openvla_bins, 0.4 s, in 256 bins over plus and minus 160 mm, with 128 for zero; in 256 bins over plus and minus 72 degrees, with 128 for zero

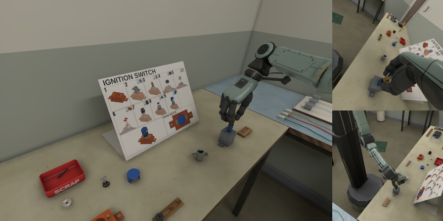R 267 30 720, -1 83 55, -89 25 -39, 22, tips 20 36 149, 31 77 150, 8 77 150, -13 48 79. Base. Camera 508, 7 -85 -52

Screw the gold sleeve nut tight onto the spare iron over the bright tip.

128 128 129 133 71 93 49 128 128 128 128 128 128 128 128 128 128 128 128 128 128 128
